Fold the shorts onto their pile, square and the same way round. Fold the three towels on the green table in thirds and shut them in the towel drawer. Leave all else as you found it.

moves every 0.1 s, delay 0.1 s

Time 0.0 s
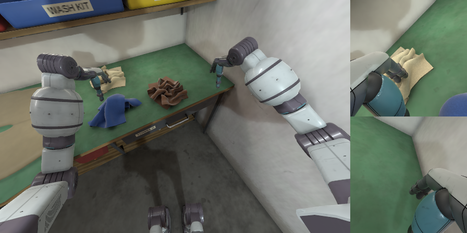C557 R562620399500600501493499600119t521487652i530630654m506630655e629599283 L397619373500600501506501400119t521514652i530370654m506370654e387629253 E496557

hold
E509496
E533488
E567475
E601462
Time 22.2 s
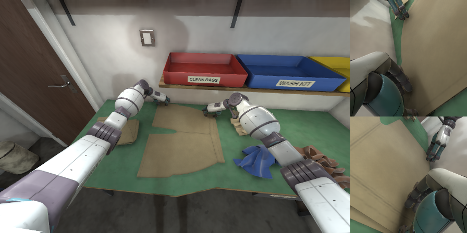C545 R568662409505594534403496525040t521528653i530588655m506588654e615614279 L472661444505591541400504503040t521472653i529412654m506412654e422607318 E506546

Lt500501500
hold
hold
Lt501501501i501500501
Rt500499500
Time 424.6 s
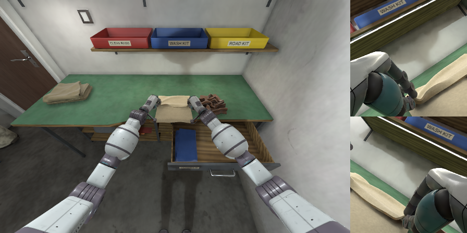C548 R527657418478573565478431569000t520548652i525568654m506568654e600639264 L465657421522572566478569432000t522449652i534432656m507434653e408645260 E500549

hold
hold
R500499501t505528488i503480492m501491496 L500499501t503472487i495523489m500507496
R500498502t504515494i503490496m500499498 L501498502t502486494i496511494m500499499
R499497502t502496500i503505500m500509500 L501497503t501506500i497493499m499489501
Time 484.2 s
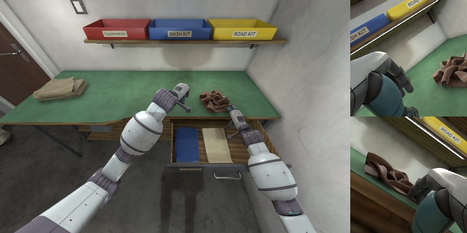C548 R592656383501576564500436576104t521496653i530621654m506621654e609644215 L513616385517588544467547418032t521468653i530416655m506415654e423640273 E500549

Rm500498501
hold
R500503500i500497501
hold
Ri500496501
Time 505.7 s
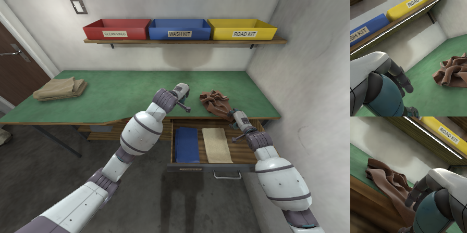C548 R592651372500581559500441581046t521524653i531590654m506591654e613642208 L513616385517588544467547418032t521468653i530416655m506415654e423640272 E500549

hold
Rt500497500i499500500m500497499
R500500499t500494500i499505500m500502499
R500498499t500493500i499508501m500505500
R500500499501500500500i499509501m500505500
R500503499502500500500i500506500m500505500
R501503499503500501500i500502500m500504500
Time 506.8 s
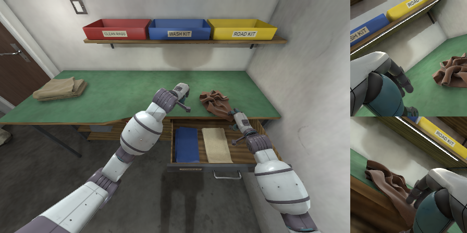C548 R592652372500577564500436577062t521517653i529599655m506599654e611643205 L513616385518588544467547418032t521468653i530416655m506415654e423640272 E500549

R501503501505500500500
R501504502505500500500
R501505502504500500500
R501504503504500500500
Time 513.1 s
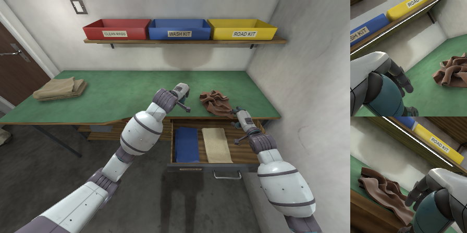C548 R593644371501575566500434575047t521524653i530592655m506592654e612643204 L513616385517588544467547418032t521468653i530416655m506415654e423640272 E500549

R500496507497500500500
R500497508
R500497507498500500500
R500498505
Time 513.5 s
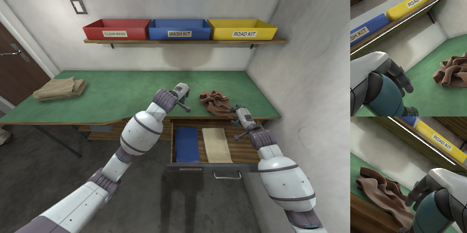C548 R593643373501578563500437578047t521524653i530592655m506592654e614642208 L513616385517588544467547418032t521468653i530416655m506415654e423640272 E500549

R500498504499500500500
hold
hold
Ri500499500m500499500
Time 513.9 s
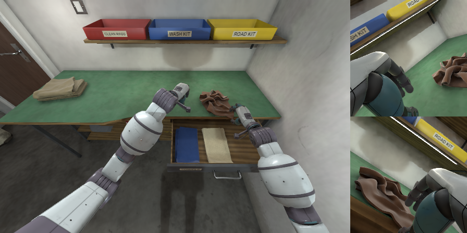C548 R593643375501578562500438578047t521524653i530592655m506592654e615641210 L513616385517588544467547418032t521468653i530416655m506415654e423640272 E500549

R500501498501500500500t500497500i500503500m500503500
R500502496502500500500t500495500i500504500m500504500
R500504495503500500500
R500505495504500500500
R500506496505500501500i500501500
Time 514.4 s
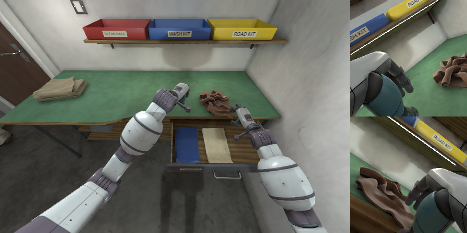C548 R593643373501577564500436577054t521521653i530595655m506596654e613642208 L513616385517588544467547418032t521468653i530416655m506415654e423640272 E500549

R500507497505499501500
R500507500505500500500
R500507503505500500500
R499506504504500500500
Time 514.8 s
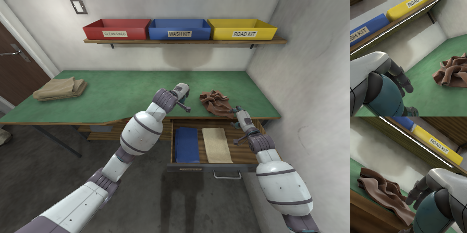C548 R593646372500572569500431572056t521519653i530596655m506596654e610644204 L513616385517588544467547418032t521468653i530416655m506415654e423640273 E500549

R500505506504500500500
R500502508
R500500510
R500500511
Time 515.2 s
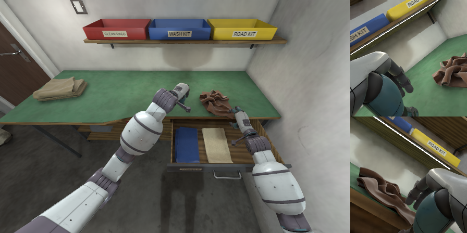C548 R593648375500568573500427568056t521519653i530596655m506596654e606646205 L513616385517588544467547418032t521468653i530416655m506415654e423640273 E500549

R500501511
R500500509
R500500507
R500500504
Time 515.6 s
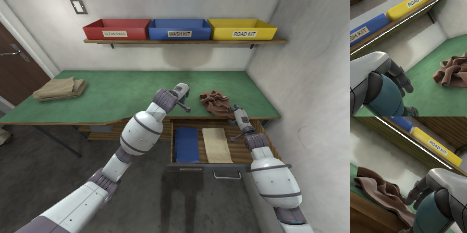C548 R593647380500568573500427568056t521519653i530596655m506596654e606646209 L513616385517588544467547418032t521468653i530416655m506415654e423640272 E500549

hold
hold
hold
R500499498t500504500i500496500m500497500
R500499496t500506500i500494500m500495500
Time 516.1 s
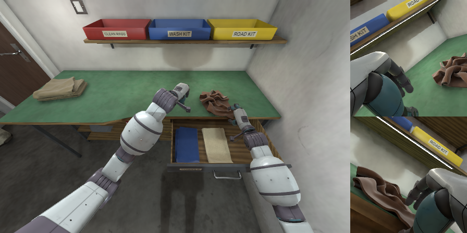C548 R593647381500568573500427568056t521519653i530596655m506596654e606646211 L513616385517588544467547418032t521468653i530416655m506415654e423640272 E500549

R500499496501500499500
R500499497t500505500i500494500m500495500
R500500497500500500500t500504500i500494500m500495500
R500500497t500504500i500494500m500495500
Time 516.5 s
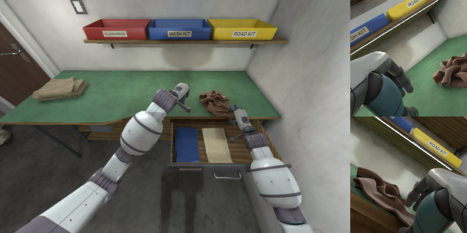C548 R593647379500568574500427568045t521525653i530590655m506591654e606646209 L513616385517588544467547418032t521468653i530416655m506415654e423640273 E500549

R500500497t500504500i500494500m500495500
R500499497t500505500i500494500m500495500
R500499497t500505500i500494500m500495500
R500499498t500505500i500494500m500495500
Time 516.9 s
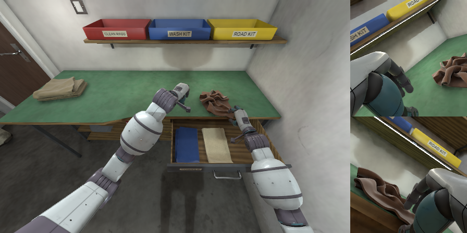C548 R593647378500568573500427568033t521530654i530582655m506585654e606646208 L513616385517588544467547418032t521468653i530416655m506415654e423640272 E500549

R500499498t500505500i500494500m500495500
R500499498t500505500i500494500m500495500
R500500497t500505500i500494500m500495500
R500500497t500506500i500494500m500495500
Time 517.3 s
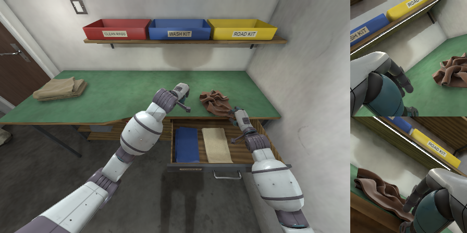C548 R593646377500568573500427568020t521536654i530575655m506578654e606646207 L513616385517588544467547418032t521468653i530416655m506415654e423640272 E500549

R500500497t500506500i500493500m500495500
R500499498t500506500i500493500m500495500
R500500498t500506500i500493500m500495500
R500500498t500506500i500493499m500495500
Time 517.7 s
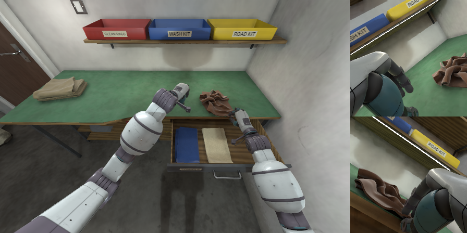C548 R593646376500568573500427568007t522542654i530567655m506572655e607646206 L513616385517588544467547418032t521468653i530416655m506415654e423640272 E500549

R500500498t500506500m500495500
R500499498t500508499m500494500
Rt500503499m500494500
Rm500493499
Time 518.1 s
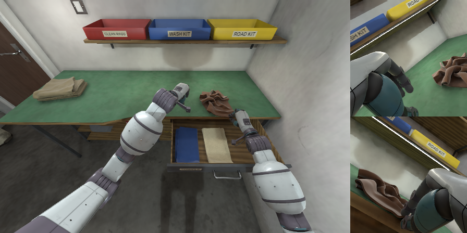C548 R593646375500568573500427568001t522544655i530565656m506567655e607645205 L513616385517588544467547418032t521468653i530416655m506415654e423640272 E500549

Rt500513496i499491497m501497498
Rt502527491i499483493m501494495
Rt504538485i498476489m501491494
Rt504540483i498473488m501489494
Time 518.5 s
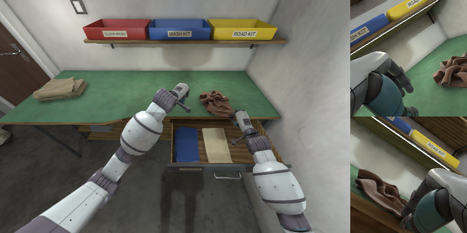C548 R593646375500568573500427568000t522545654i530564656m506564655e607645205 L513616385517588544467547418032t521468653i530416655m506415654e423640272 E500549

hold
hold
hold
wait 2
R502496500
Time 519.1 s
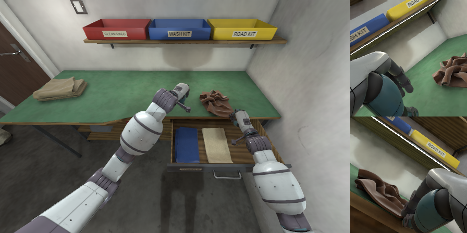C548 R593646375500568573500427568000t519549653i530564655m507564654e607645205 L513616385517588544467547418032t521468653i530416655m506415654e423640272 E500549

R504493500
R508490500
R511491499500501500500
R514492498500502500500
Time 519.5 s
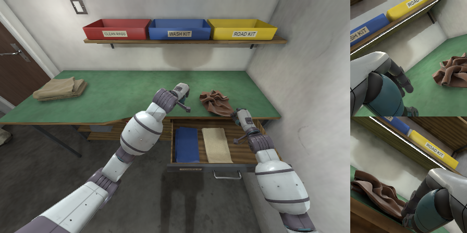C548 R595643375500568573500427568000t519549653i530564655m507564654e609644205 L513616385517588544467547418032t521468653i530416655m506415654e423640272 E500549

R515495497
R517496497500502500500
R518497496
R517497496500502500500
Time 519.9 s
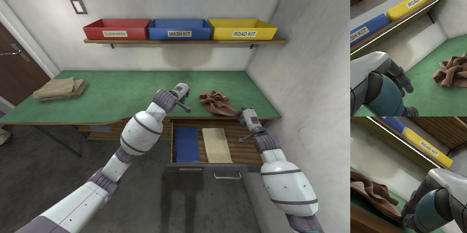C548 R602641373502568573502427568000t519549653i530564655m507564654e612643204 L513616385518588544467547418032t521468653i530416655m506415654e423640272 E500549

R516498496500502500500
R516499497500502500500
R517499497500502500500
R515499497
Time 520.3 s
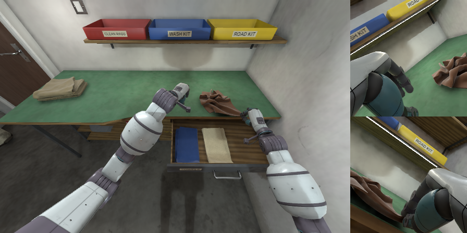C548 R609640372504568573504427568000t519549653i530564655m507564654e614641202 L513616385518588544467547418032t521468653i530416655m506415654e423640272 E500549

R513499497500501500500
R510499498
R507500498500501500500
hold
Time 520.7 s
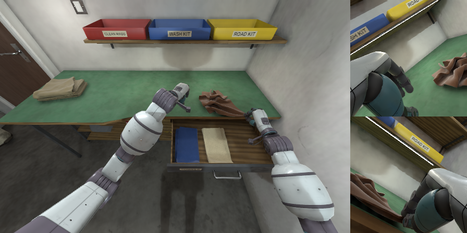C548 R614640371505568573505427568000t519549653i530564655m507564654e617639200 L513616385518588544467547418032t521468653i530416655m506415654e423640272 E500549

hold
R500500500
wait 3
R500501500 L500502500
R500502500499500500500e500495499 Le496495496
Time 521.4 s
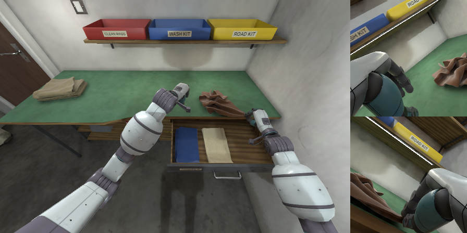C548 R615640371505568573505427568000t519549653i530564655m507564654e617639200 L513616385517588544467547418032t521468653i530416655m506415654e423640272 E500549

R500502500e498490499 L500502500e495490493
Re495487498 Le496485490
Re493486497 Le497485487
Re493484498 Le497483488
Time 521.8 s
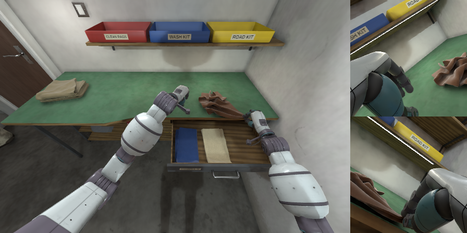C548 R615646373505568573505427568000t519549653i530564655m507564654e616641202 L513622387517588544467547418032t521468653i530416655m506415654e421642272 E500549

R500501499e494485498 L500501499e497483488
R500501499e495487498 L500500499e497485490
R500499500e496490499 L500499499e498488493
Re498494500 Le499493496
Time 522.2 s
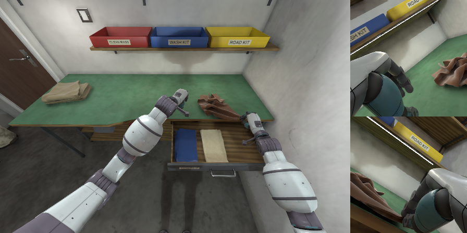C548 R615654377505568573505427568000t519549653i530564655m507564654e613644206 L513630391517588544467547418032t521468653i530416655m506415654e420643272 E500549

hold
hold
hold
hold
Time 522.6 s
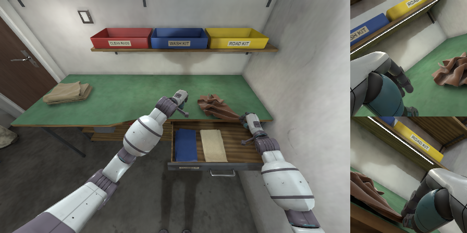C548 R615655378505569573505427568000t519549653i530564655m507564654e612643206 L513632392517588543467547418032t521468653i530416655m506415654e420643272 E500549

hold
L509501500t500503500i500497500m500497501
L519503499t500506500i500493500m500494501
L530506497500499500500t500510500i500490500m500491500e520503503
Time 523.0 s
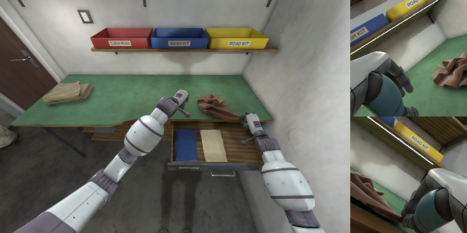C548 R615655378505569573505427568000t519549653i530564655m507564654e613643206 L515632392518588543467547418035t521470653i530415655m506414655e422643272 E500549

L535509496t500511500i500489500m500489500e514497510
L537511496501498500500t500512500i500489500m500489500e507492516
L535512497t500512500i500489500m500489500e511494513
L535515496500499500500t500508500e522501505
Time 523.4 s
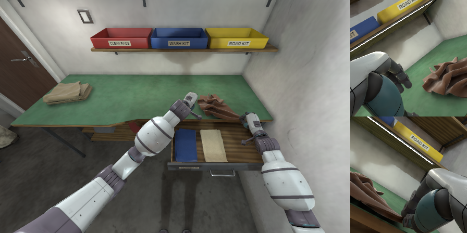C548 R615655378505569573505427568000t519549653i530564655m507564654e612644206 L529636391516588544469547418061t521482654i530402655m506401655e427642276 E500549

L536515495499499500500e529504499
L535517494499498500500e531505496
L534519495
L532524495500498500500
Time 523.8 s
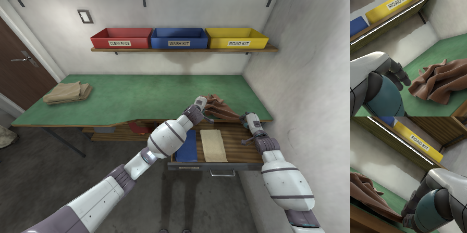C548 R615655378505569573505427568000t519549653i530564655m507564654e612644206 L544643389516589543471546416072t521488654i530396655m506396655e438643277 E500549

L529523496500498500500
L524523496
L519523496
L512519497e508502497
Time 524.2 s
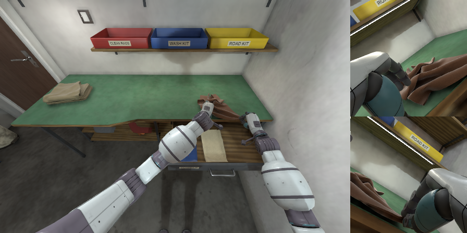C548 R615655378505569573505427568000t519549653i530564655m507564654e612644206 L556653387515589543472546416072t521488654i530396655m506396655e450645273 E500549

L508513499500500500500
L503507500
hold
hold
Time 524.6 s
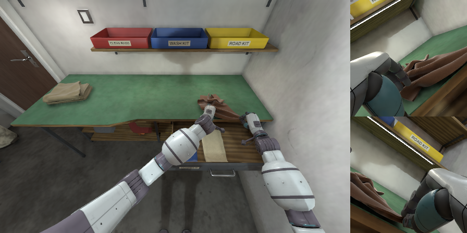C548 R615655378505569573505427568000t519549653i530564655m507564654e613643206 L559658386514589543472546415072t521488654i530396655m506396655e453646272 E500549

hold
L500505501
L499510503
L499512503
L499512502
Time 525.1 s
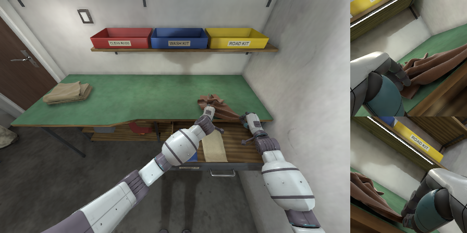C548 R615655378505569573505427568000t519549653i530564655m507564654e613643206 L558660387514589543472546415072t521488654i530396655m506396655e453646272 E500549

L500512501
L500512500
L500507500
L500503500
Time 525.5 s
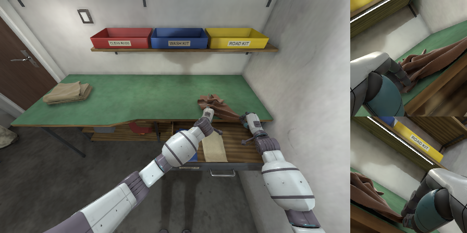C548 R615655378505569573505427568000t519549653i530564655m507564654e613643206 L558665387514589543472546415073t521488654i530396655m506395655e453647270 E500549

hold
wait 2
L500502500
hold
L500502500
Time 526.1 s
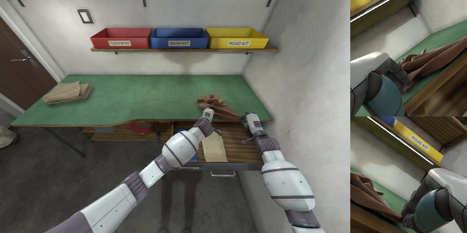C548 R615655378505569573505427568000t519549653i530564655m507564654e613643206 L558666388515589544472546416073t521488654i530395655m506395655e453647270 E500549

hold
hold
L500502501
Lm501500500
L500502500
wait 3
L500502498m500501500
L500503495
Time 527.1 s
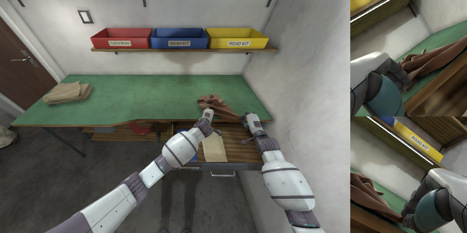C548 R615655378505569573505427568000t519549653i530564655m507564654e613643206 L558666387515589544472546416074t521489654i530395655m506395654e453647270 E500549

L501503493
L501502492i500503500
L501502492i500504500m500504500
L500502492i500505500m500505500
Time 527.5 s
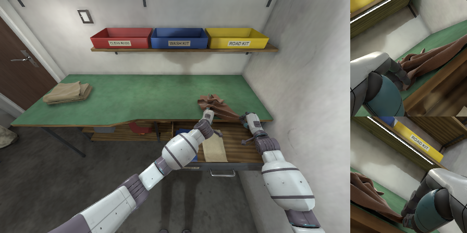C548 R615655378505569573505427568000t519549653i530564655m507564654e613643206 L558666385515589544473546416076t521489654i530393655m506392655e453648268 E500549

L500502492
L500503492i500506499m500505499
L501503492m500506499
L501503491i500506499
